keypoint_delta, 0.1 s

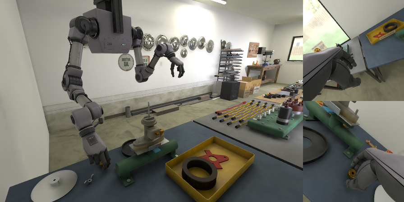R -221 444 526, 4 100 4, 70 0 -71, 41, tips 15 19 124, 23 75 126, 5 75 126, -11 40 66, -27 38 59. L 185 138 1081, 0 100 0, -76 0 65, 36, tips 15 -21 125, 23 -72 126, 5 -73 126, -11 -40 66, -27 -38 59. Base. Camera 466, 0 30 96, 100 1 0

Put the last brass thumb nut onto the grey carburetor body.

R500503500496499504503499497t500500501i500500500m500500500r500500500l500500500 L500500500t500500500i500500500r500500500l500500500 B500500500
